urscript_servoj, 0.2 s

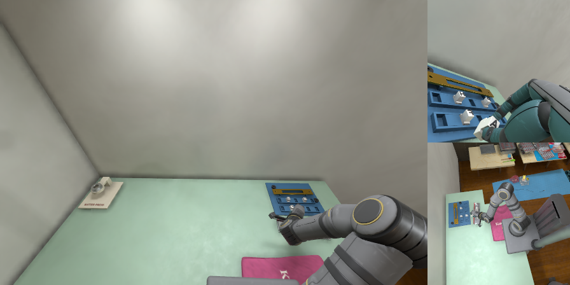R joints 60 37 33 140 20 -59 -15, 429 -202 890, 38 -20 -90, 61 -68 41, 3, tips 13 29 104, 13 52 105, 5 38 52. Torso joints 588. Base. Camera 27 161 1576, 81 3 -58, 3 -100 0
servoj([1.0413, 0.6463, 0.5837, 2.4423, 0.3406, -1.0257, -0.2635])
rq_move(244)
set_thumb([0.013, 0.029, 0.104])
set_index([0.013, 0.052, 0.105])
set_middle([0.005, 0.038, 0.052])
set_torso([0.588])
set_base([0.000, 0.000, 0.0000])

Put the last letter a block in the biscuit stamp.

servoj([1.0959, 0.5658, 0.5465, 2.4489, 0.1874, -0.8312, -0.3162])
rq_move(254)
set_thumb([0.014, 0.038, 0.101])
set_index([0.015, 0.042, 0.102])
set_middle([0.005, 0.038, 0.053])
